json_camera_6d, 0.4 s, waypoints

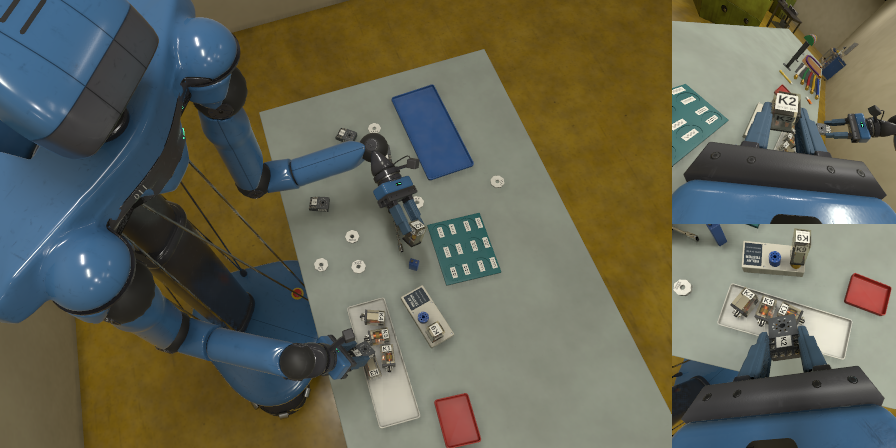R 51 318 1334, 60 11 79, 60 60 -53, 39. L 189 6 1351, 42 90 -15, -78 28 -56, 34. Base. Camera 2294, -9 -41 -91
{"right": {"position": [0.051, 0.318, 1.334], "rotation": [0.535, -0.793, -0.290, 0.598, 0.599, -0.533], "gripper": 0.039}, "left": {"position": [0.189, 0.006, 1.351], "rotation": [0.460, -0.349, -0.816, -0.782, 0.276, -0.559], "gripper": 0.034}, "base": [0.000, 0.000, 0.000]}

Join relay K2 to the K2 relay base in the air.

{"right": {"position": [0.077, 0.255, 1.350], "rotation": [0.534, -0.794, -0.292, 0.598, 0.598, -0.533], "gripper": 0.029}, "left": {"position": [0.158, 0.074, 1.340], "rotation": [0.463, -0.353, -0.813, -0.781, 0.271, -0.562], "gripper": 0.024}, "base": [0.000, 0.000, 0.000]}
